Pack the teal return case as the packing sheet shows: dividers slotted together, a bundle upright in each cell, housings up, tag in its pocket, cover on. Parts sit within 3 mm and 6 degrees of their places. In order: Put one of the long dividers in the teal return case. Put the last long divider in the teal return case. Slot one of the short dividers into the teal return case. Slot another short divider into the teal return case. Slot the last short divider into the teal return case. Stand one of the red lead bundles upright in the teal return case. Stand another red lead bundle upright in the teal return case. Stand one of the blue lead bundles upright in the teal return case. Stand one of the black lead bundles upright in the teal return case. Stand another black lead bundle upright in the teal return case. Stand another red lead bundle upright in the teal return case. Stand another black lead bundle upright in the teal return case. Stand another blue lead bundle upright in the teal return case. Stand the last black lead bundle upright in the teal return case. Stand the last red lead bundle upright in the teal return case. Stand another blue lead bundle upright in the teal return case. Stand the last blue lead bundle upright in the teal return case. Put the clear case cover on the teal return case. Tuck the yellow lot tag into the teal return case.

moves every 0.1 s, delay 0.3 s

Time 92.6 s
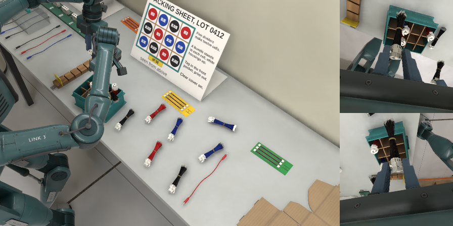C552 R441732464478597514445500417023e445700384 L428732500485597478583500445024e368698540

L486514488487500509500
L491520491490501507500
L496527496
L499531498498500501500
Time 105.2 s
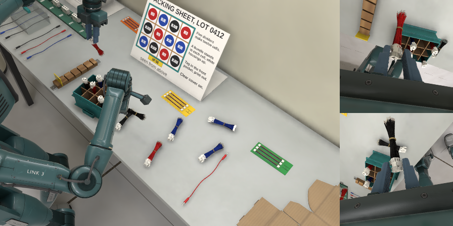C552 R459742443493595530486529405023e444719359 L425732516486597478583500444024e361697542

R479487529493515509500e500475532
R479487528492515508500e498474533
R481488525492513507500
R488493516496508504500
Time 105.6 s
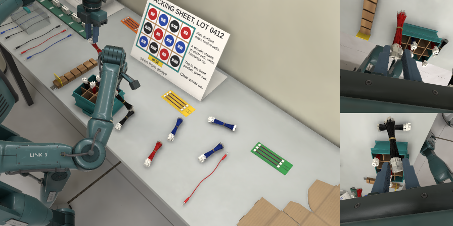C552 R450737456485597521461514409023e446709374 L425732516486597478583500444024e361697542

hold
hold
hold
R488496506504500506500
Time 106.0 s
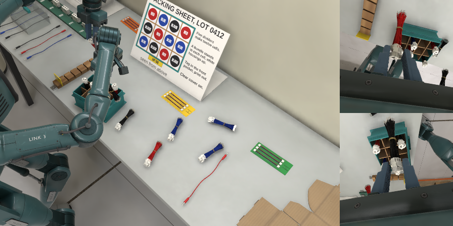C552 R442732466479597514445500416023e444701386 L425732516486597478583500444024e361697542

R476492512509500513500
R471491514511500515500
R471491515511500515500
R470493515511500515500
